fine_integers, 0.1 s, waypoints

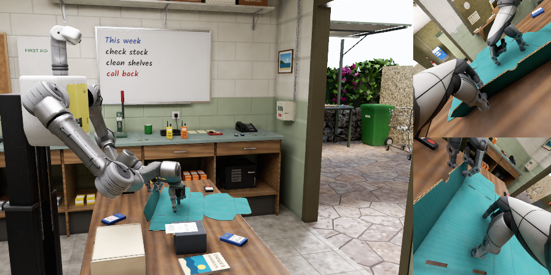R 513 109 17, 5 0 -100, 14 99 1, 57, tips 10 0 133, 16 99 135, 7 47 80, -11 44 71. L 400 233 44, 26 1 -97, -97 -3 -26, 0, tips 17 -35 123, 21 -53 123, 7 -49 67, -11 -47 60. Base. Camera 689 -1428 619, -2 98 -17, 100 2 0
51305,10935,1712,2187,30862,105,5737,1031,-27,13345,1612,9942,13507,659,4719,8004,-1118,4358,7112,40028,23305,4369,-21086,20540,-2673,0,1710,-3534,12288,2055,-5303,12259,693,-4862,6749,-1087,-4709,6007,0,0,0

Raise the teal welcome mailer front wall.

51222,10613,-146,1943,31026,167,4246,1128,654,13444,1790,10330,13501,660,4720,8015,-1118,4357,7123,40186,23150,4617,-21064,20512,-2728,328,1610,-3134,12188,1955,-5803,12359,683,-4842,6803,-1086,-4718,6010,9,1,3
